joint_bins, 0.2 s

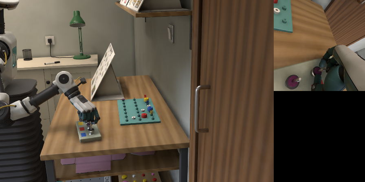R joints 19 44 110 20 -91 46, 495 -470 38, 0 0 -100, 79 -61 0, 11, tips 17 28 106, 18 64 108, 7 45 64, -10 42 57, -22 41 52. Torso joints 238. Base. Camera 561 -1761 594, 11 95 -30, 99 -13 -3

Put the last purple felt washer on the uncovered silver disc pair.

134 132 132 133 120 129 39 128 128 128 128 128 128 128 128 131 128 127 131 128 127 130 128 128 128 128
